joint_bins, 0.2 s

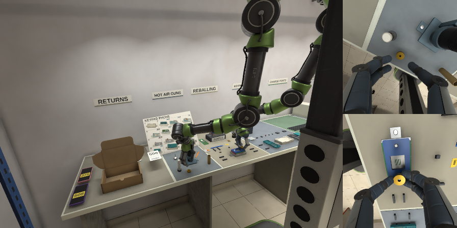R joints -27 11 59 17 -105 27, 382 -30 832, 1 -1 -100, 100 0 1, 16, tips 0 -20 144, 12 12 146, -12 13 146. L joints 49 -3 80 36 -94 64, 337 420 857, 0 0 -100, 43 -90 0, 34, tips 0 26 146, 12 -25 147, -12 -25 147. Torso joints 830. Base. Camera -428 755 1411, 91 -30 -28, -33 -94 -7

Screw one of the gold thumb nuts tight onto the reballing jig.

137 116 143 160 155 187 1 128 128 128 128 128 128 128 128 128 128 128 128 128 128 128 68 128 128 128 128 128 128 128 128 128 128 128 128 128
